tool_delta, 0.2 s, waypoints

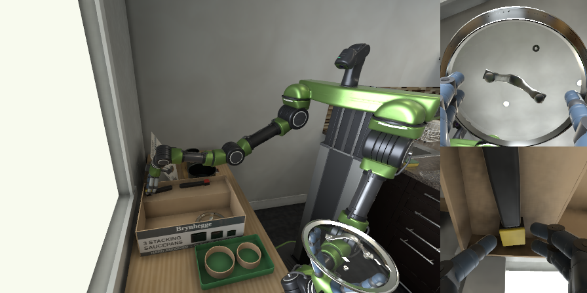R -344 627 859, -30 94 -16, 44 -1 -90, 40, tips 0 -29 145, 12 28 146, -12 28 147. L 293 403 321, 0 -100 0, 61 0 -79, 122, tips 0 72 147, 12 -67 149, -12 -68 149. Base. Camera 768, 1 40 92, 100 -3 0

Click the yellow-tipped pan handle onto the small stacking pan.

R503499509501500499501t500500500m500500500 L500500501500500500504t500527484i500477489m500477489 B500500500
